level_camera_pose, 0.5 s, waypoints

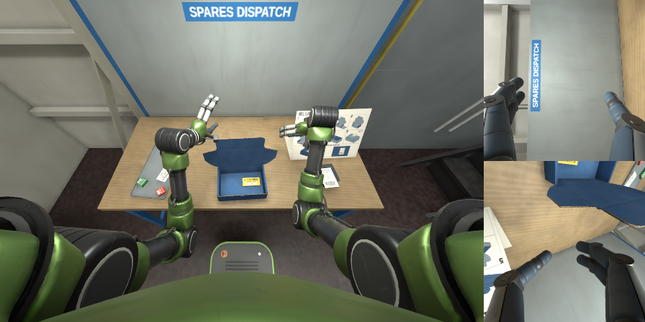R 210 580 511, -53 75 39, -85 -48 -23, 37, tips 0 -28 145, 12 26 146, -12 26 146. L -108 443 500, 43 3 90, -9 100 2, 123, tips 0 71 145, 12 -69 147, -12 -69 147. Base. Head 0 58. Camera 1668, 0 85 53, 100 0 0
R552645378447575539415452477037t500500500i500500500m500500500 L473611375543503590491600502123t500500500i500500500m500500500 B500500500 E500500

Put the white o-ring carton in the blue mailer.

Ri500499500 L433627391480515597545589496123
